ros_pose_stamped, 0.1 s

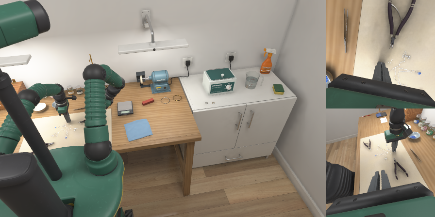R 510 -121 163, 1 67 -74, 100 -1 0, 8. L 627 94 20, 0 3 -100, -100 0 0, 1. Base. Camera -584 -385 1103, 74 -11 -66, -16 -99 -3
right_pose: {position: {x: 0.5100, y: -0.1205, z: 0.1631}, orientation: {x: -0.662, y: -0.659, z: -0.255, w: 0.252}}
right_gripper: {position: 0.0080}
left_pose: {position: {x: 0.6266, y: 0.0936, z: 0.0204}, orientation: {x: -0.708, y: 0.706, z: 0.011, w: 0.011}}
left_gripper: {position: 0.0013}
base: {forward: 0.0000, left: 0.0000, turn_left: 0.000}

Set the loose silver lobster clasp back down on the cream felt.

right_pose: {position: {x: 0.5101, y: -0.1205, z: 0.1630}, orientation: {x: -0.662, y: -0.659, z: -0.255, w: 0.252}}
right_gripper: {position: 0.0090}
left_pose: {position: {x: 0.6263, y: 0.0934, z: 0.0133}, orientation: {x: -0.707, y: 0.707, z: 0.010, w: 0.012}}
left_gripper: {position: 0.0000}
base: {forward: 0.0001, left: 0.0000, turn_left: 0.000}
